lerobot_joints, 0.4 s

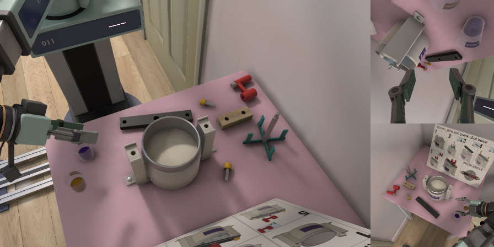R joints 24 92 44 9 47 -109 38, 521 -42 953, 2 75 -66, -80 -38 -46, 58. Torso joints 594. Camera 892 12 1479, -49 24 -84, 41 91 3
{"j1.pos": 24.5, "j2.pos": 92.3, "j3.pos": 43.6, "j4.pos": 9.1, "j5.pos": 46.6, "j6.pos": -108.5, "j7.pos": 38.4, "grip.pos": 60, "t1.pos": 594.1}

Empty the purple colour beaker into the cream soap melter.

{"j1.pos": 31.2, "j2.pos": 87.4, "j3.pos": 37.4, "j4.pos": 3.2, "j5.pos": 51.8, "j6.pos": -107.6, "j7.pos": 51.2, "grip.pos": 60, "t1.pos": 594.1}
